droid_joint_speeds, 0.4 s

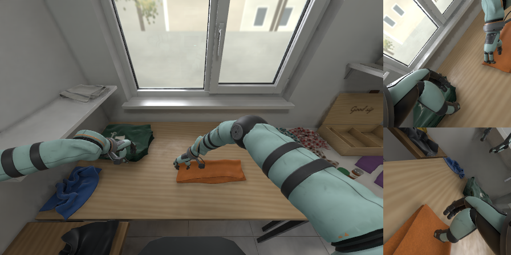R joints 95 4 -147 60 40 32 55, 468 50 906, 0 0 -100, 5 100 0, 37, tips 13 15 104, 18 64 105, 3 64 105. L joints 47 83 -56 129 68 -67 77, 417 265 1080, 0 0 -100, -98 20 0, 36, tips 13 -15 104, 17 -64 105, 3 -63 105. Torso joints 392. Base. Head 0 40. Camera 86 2 1532, 75 0 -66, 0 -100 0

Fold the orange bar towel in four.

[-0.09, -0.07, 0.00, -0.18, -0.20, 0.07, 0.10, 0.53, 0.000, 0.000, 0.000, 0.000, 0.000, 0.000, 0.000, 0.000, 0.000, 0.00, 0.00, 0.00, 0.00, 0.00, -0.01, 0.01, 0.55, 0.000, 0.000, 0.000, 0.000, 0.000, 0.000, 0.000, 0.000, 0.000, 0.001, 0.000, 0.000, 0.000, 0.00, 0.00]
